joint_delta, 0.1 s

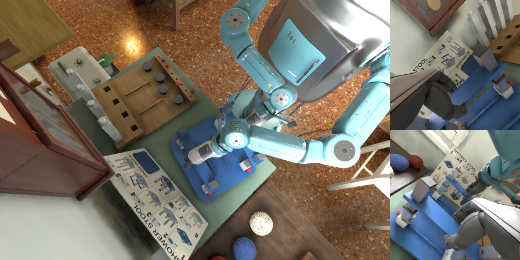R joints 82 -13 -94 81 40 -94 97, 449 136 945, 0 -3 -100, 100 -5 1, 35, tips 16 22 124, 21 72 125, 4 73 125. L joints 78 24 -79 75 44 -62 51, 644 123 942, 3 0 -100, -100 10 -3, 35, tips 16 -20 124, 19 -70 125, 5 -70 125. Torso joints 331. Base. Camera 781 220 1732, -23 -23 -95, -83 55 7

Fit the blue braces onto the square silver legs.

R453500502482451510488485t501520495i499487497m500493498 L477493492480481529506485t501478495i500515496m500507498 B500500500
